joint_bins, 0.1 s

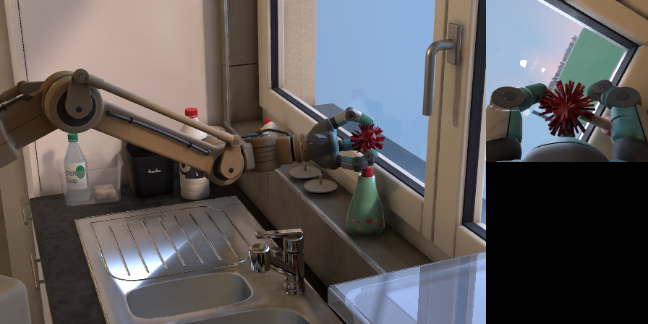R joints 37 70 120 -106 33 -72, 688 -642 371, 35 -92 15, 12 -12 -99, 57, tips 0 -39 119, 34 20 119, -33 19 119. Torso joints 288. Camera -822 -1145 907, 83 44 -35, 46 -89 -3

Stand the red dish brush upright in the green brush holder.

128 128 128 128 128 128 81 128 128 128 128 128 128 128 128 128 128
